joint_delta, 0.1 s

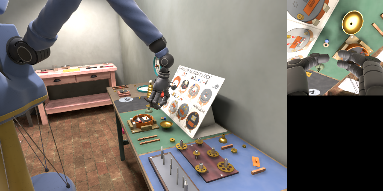R joints 13 129 -77 101 -26 39 -69, 177 -918 888, 2 19 -98, -91 41 6, 20, tips 0 -27 159, 15 16 160, -15 16 160. Torso joints 628. Base. Camera -760 -1134 1281, 90 29 -32, 29 -96 -6

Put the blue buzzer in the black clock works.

R486486506476506523465493t500507500i500500500m500500500 B500500500
